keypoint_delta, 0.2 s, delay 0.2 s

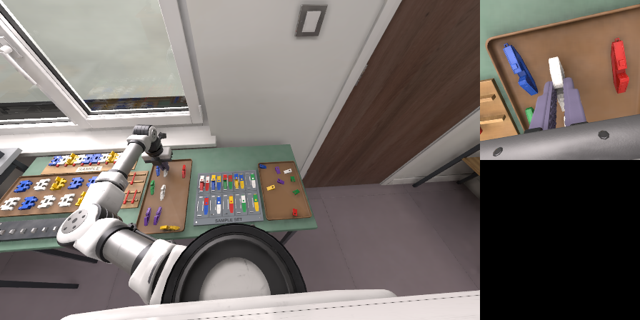R -357 676 470, -1 100 0, 99 1 11, 11. Base. Camera 720, 0 79 61, 100 0 0

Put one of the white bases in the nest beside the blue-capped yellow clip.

R570476490512500512487500488 B500500500
